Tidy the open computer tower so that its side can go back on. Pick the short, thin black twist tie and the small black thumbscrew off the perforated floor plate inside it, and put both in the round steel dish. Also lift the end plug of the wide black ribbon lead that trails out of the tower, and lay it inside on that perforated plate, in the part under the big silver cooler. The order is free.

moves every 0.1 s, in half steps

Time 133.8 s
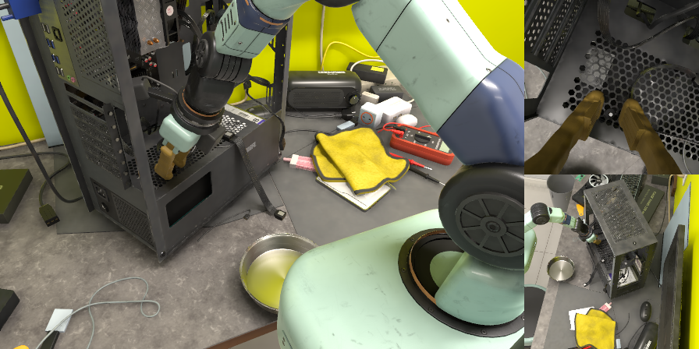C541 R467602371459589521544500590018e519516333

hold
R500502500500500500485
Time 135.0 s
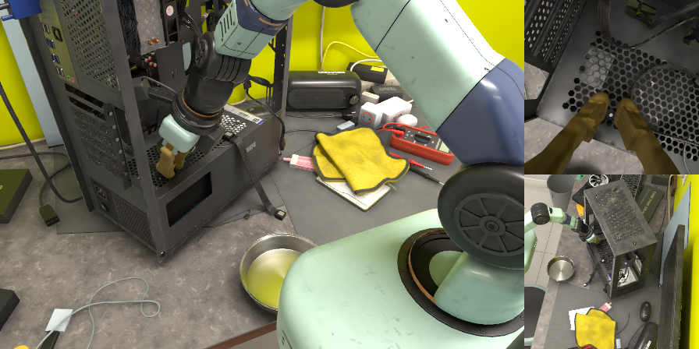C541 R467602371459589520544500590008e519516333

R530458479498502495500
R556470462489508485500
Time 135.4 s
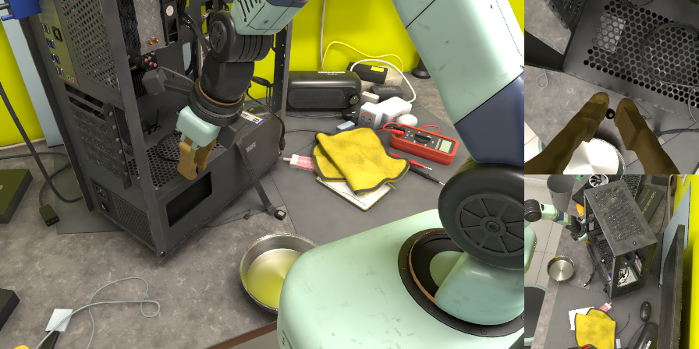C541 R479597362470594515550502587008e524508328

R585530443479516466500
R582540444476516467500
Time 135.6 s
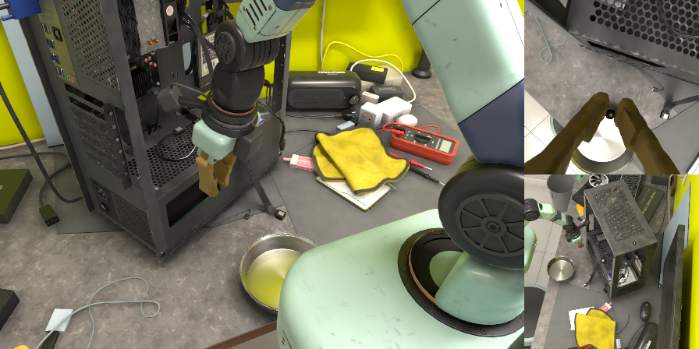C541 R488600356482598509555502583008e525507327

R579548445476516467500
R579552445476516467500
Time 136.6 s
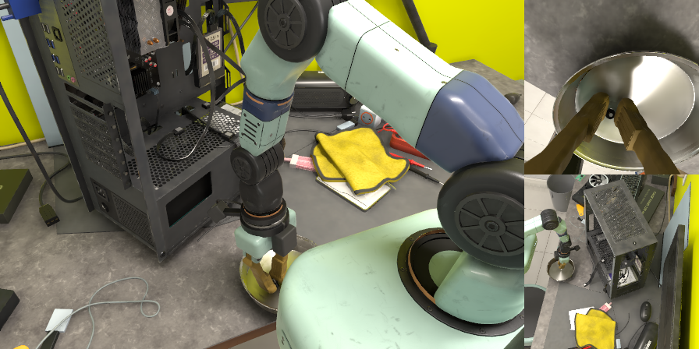C541 R510637341513598488567500574008e512529338

hold
hold
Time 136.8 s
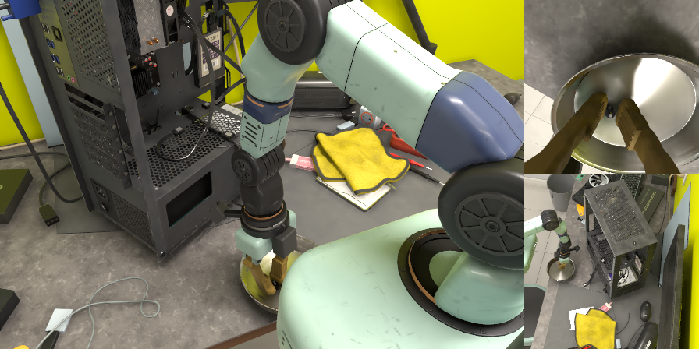C541 R510637341513599488567500574019e512530338

hold
R500500500
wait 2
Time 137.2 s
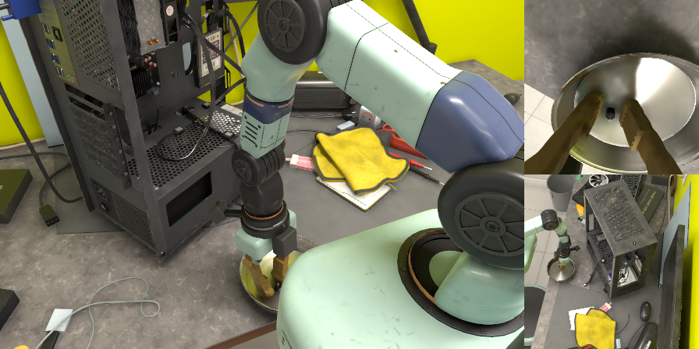C541 R509637341513599489567500574019e512530338

R500474500
R499446502
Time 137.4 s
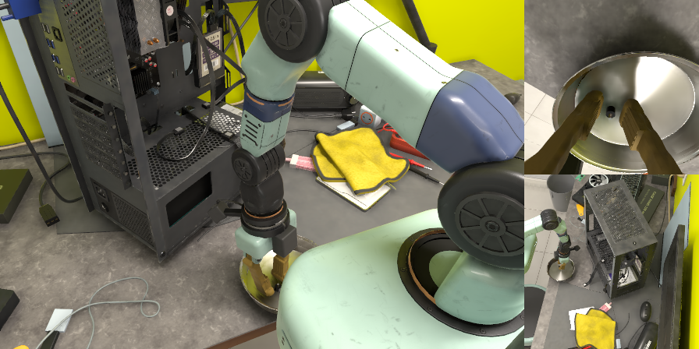C541 R509635341513599489567500574019e513528338

R496422509501500503500
R495410519506496507495
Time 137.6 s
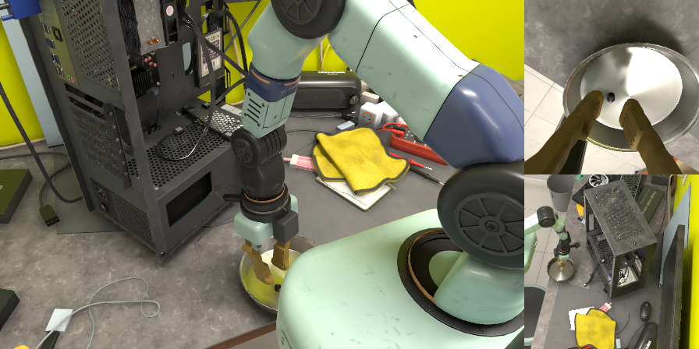C541 R509627342512599489567500574019e516521336

R485418539511492515500
R477434558516490524490
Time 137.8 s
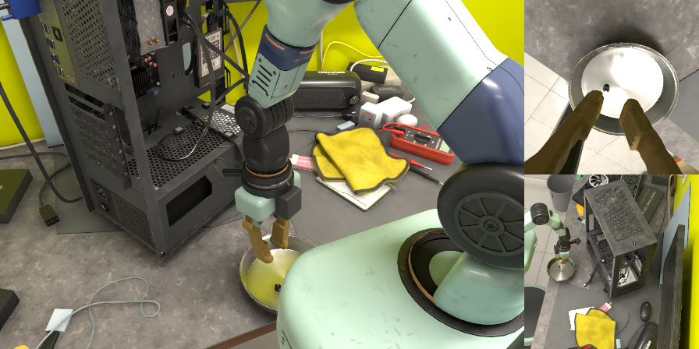C541 R508618345506600494565501576019e521514333

R474446567519488527500
R473450569519486527488
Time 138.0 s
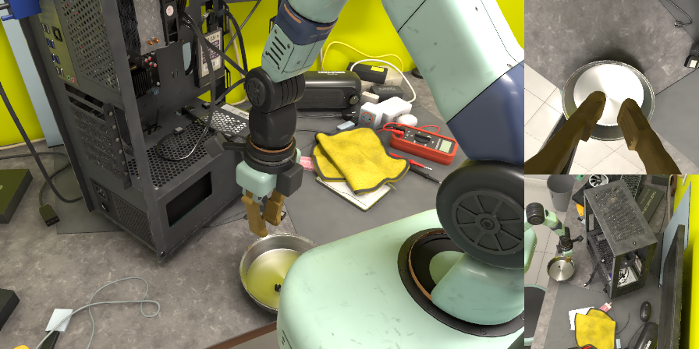C541 R505612352496600500562502578010e525510332

R471452568521486528500
R470454570521488528495
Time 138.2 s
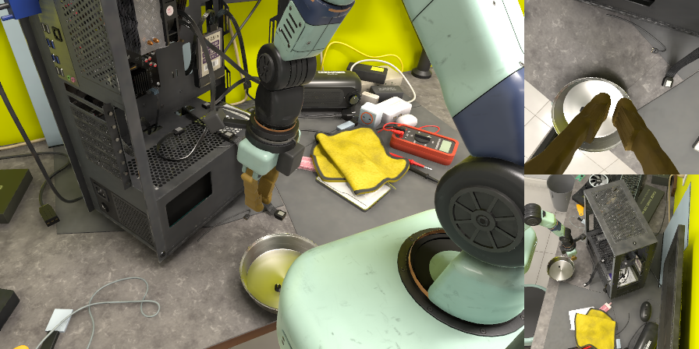C541 R502607360486599507558502582005e529508331

R469454574522488526500
R463456578520488525500
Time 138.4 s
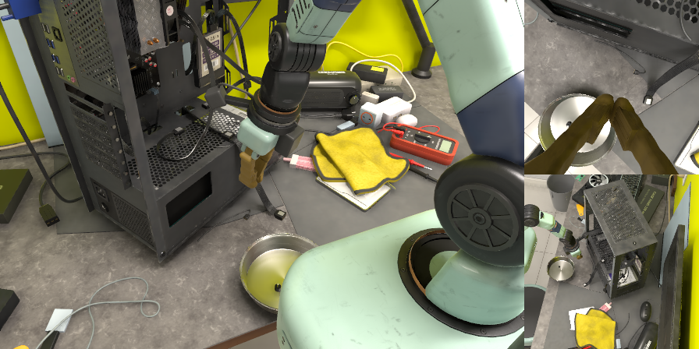C541 R498602367476596514554501584000e531507332

R455466581514492518500
R450478579509496510500
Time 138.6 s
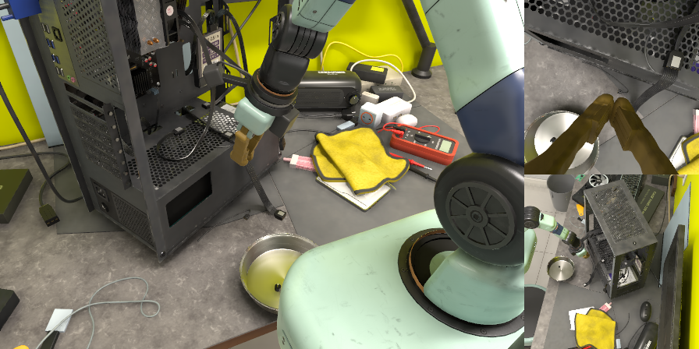C541 R494598376469593518551501586000e532508334

R455488564
R467494547
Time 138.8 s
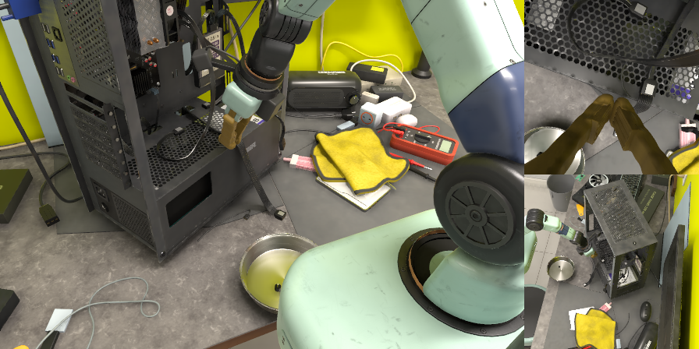C541 R489596383467593519550500587000e530511337

R482496523
R493498506
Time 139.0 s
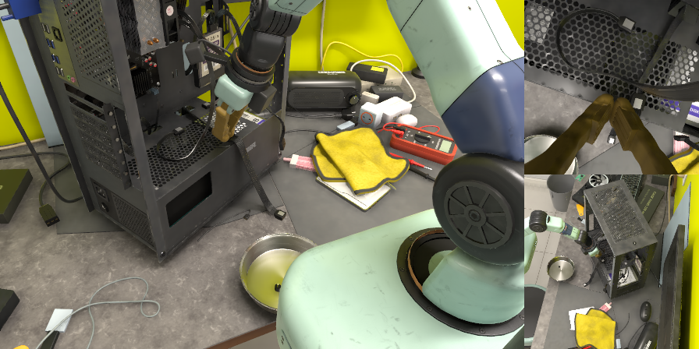C541 R487596386467593519550500586000e528513339

hold
hold
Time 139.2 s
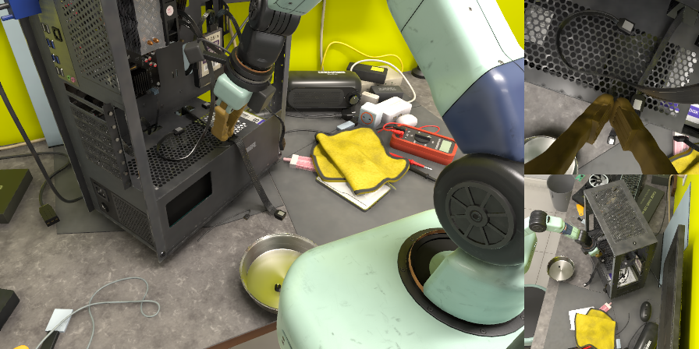C541 R487596386467592519550500586000e528513339

R491516507
R484532513
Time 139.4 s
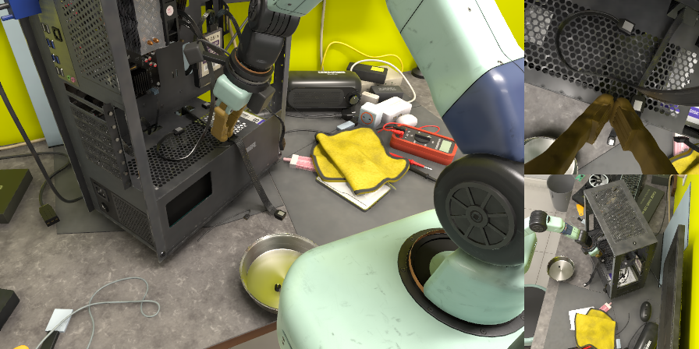C541 R486597387467592519550500586000e528514339

R485534511
R491526505
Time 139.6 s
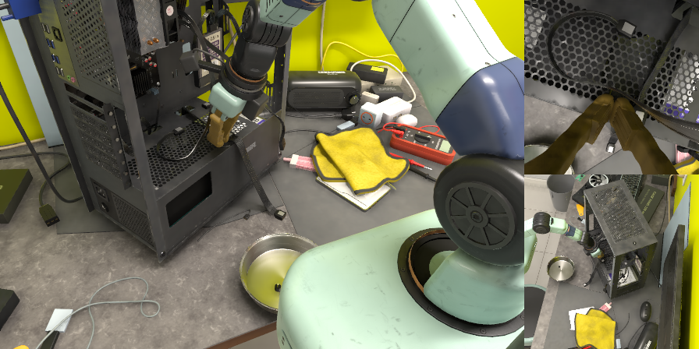C541 R484601388467593519550500586000e526518341

R498514495500504500500
R501506487500508500500
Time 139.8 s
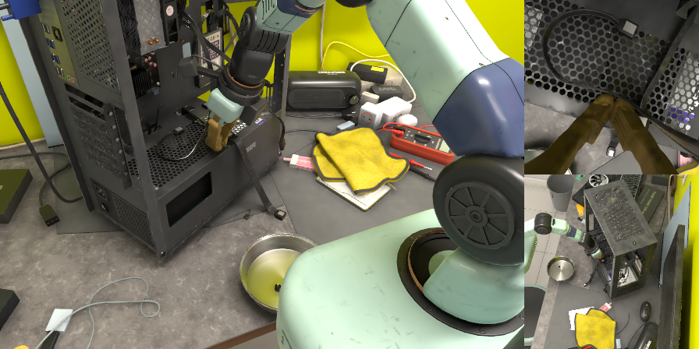C541 R484603388467593519551500586000e525518342

R501502486500512500500
R500502485500512500500
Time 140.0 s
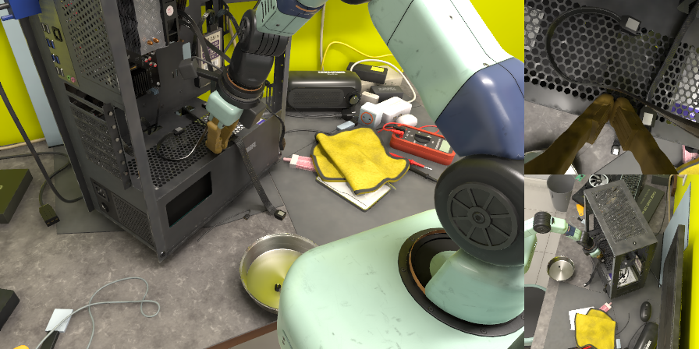C541 R484603386468592521555500584000e525517340

hold
hold
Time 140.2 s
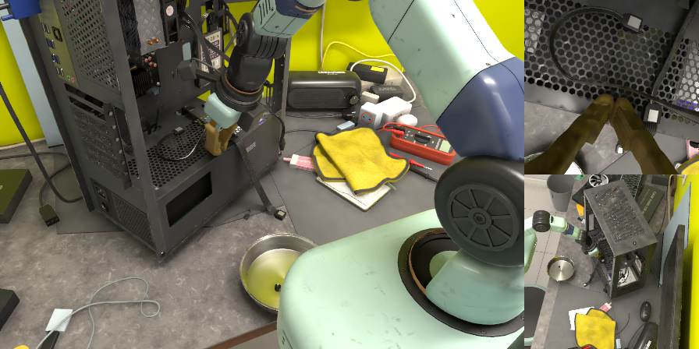C541 R484603385469592522557500582000e525517340

hold
R503500497
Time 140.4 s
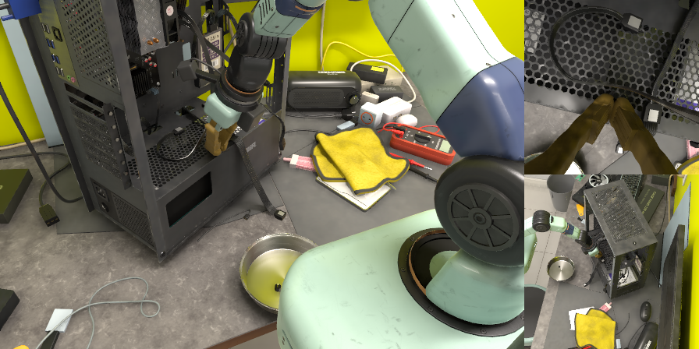C541 R484603385469592522557500582000e525517340

R504500495500500500514
R508494497500500500507
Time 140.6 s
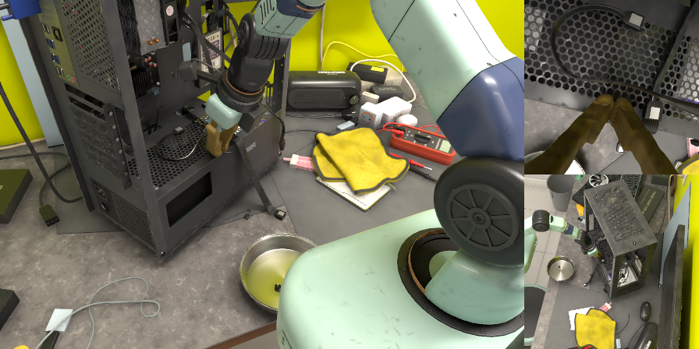C541 R484603385469592522557500582000e525516339

R512490498500500500514
R518492498500498500500
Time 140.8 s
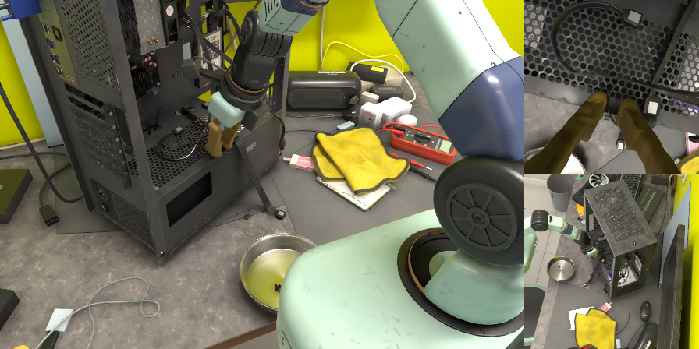C541 R486601384469592522557500582007e526515339

R522500498500498500504
R521506495
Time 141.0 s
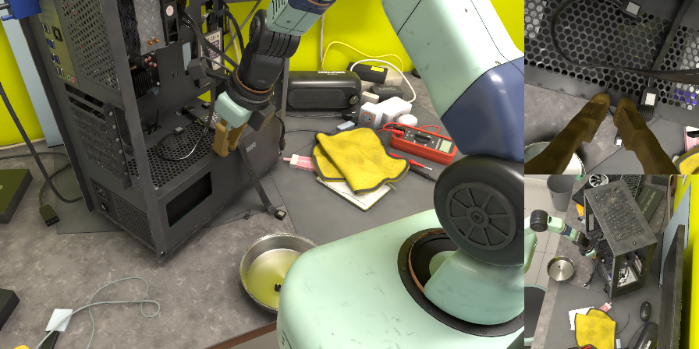C541 R488602384469592522556500583014e527514339

R517508496
R513510494
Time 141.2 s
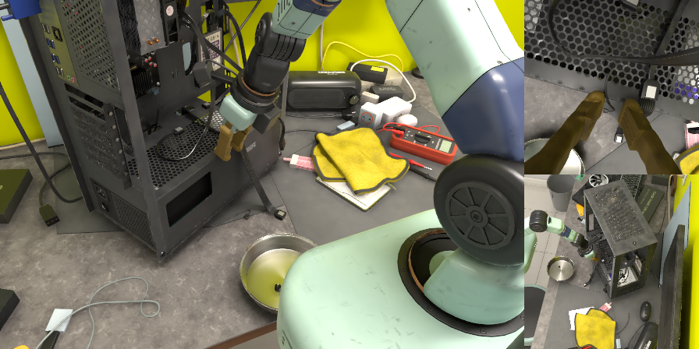C541 R490603384469592522556500583017e528514339

R509514495
R506516496
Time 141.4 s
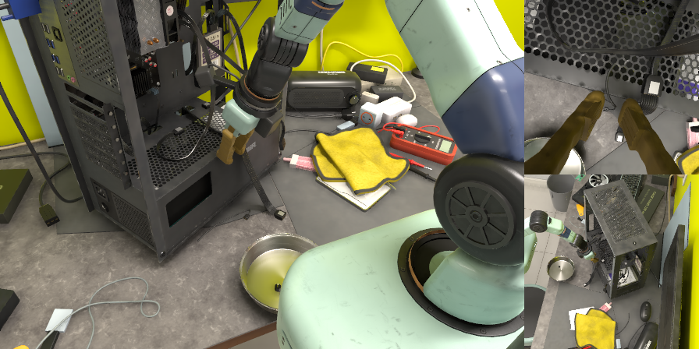C541 R490604383469592522556500583017e528514339

R503516497
hold
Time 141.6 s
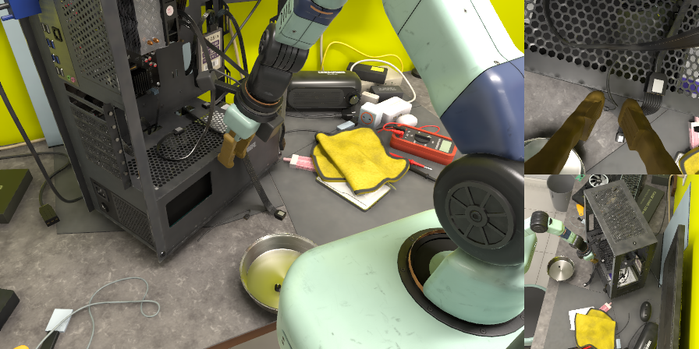C541 R491606383469592522556500583017e528515340

hold
R500500500
hold
R500500500500498500483
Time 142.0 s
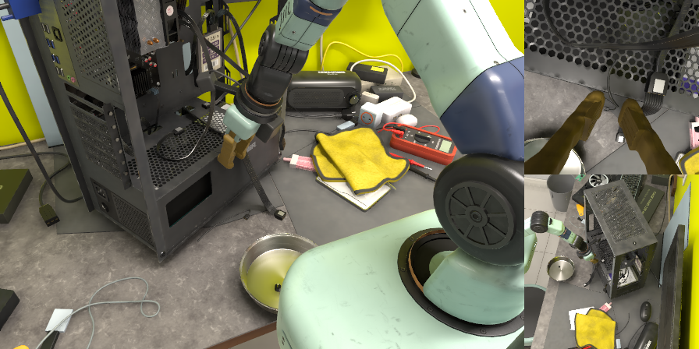C541 R491606383469592522556500583017e528515340

hold
hold
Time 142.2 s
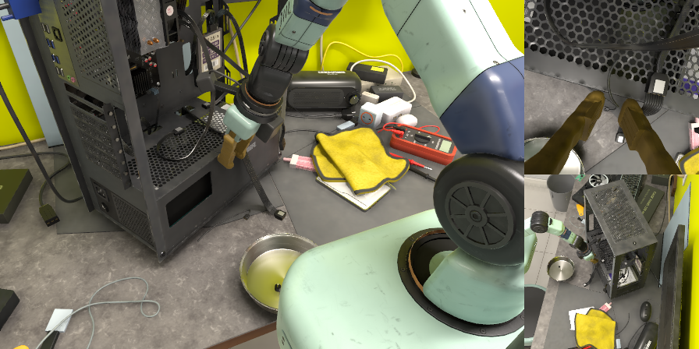C541 R491606383469592522556499583017e528515340

hold
hold
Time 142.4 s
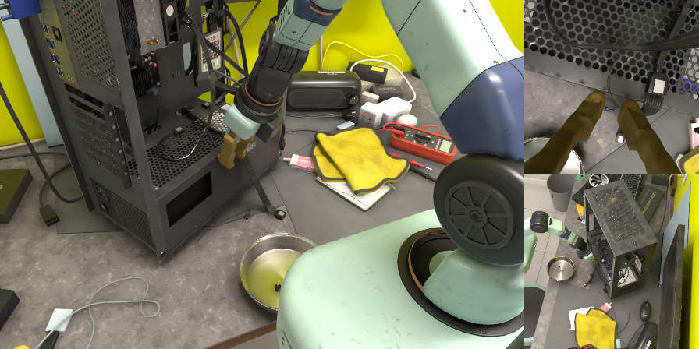C541 R491606383469592522556499583009e528515340

hold
hold
